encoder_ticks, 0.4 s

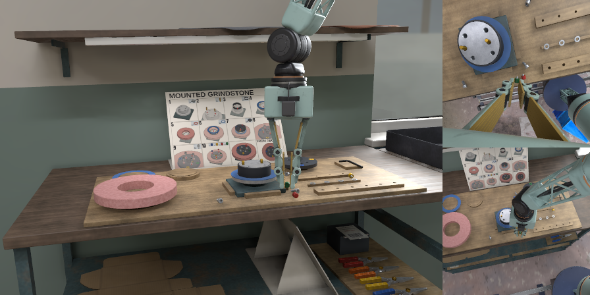R joints -45 30 120 7 31 61, 463 459 68, -5 3 -100, -37 -93 -1, 12. Torso joints 25. Base. Camera -508 852 381, 95 -21 -21, -23 -97 -3
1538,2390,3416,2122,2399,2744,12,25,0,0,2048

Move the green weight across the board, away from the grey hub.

1573,2367,3475,2138,2342,3091,0,25,0,0,2048
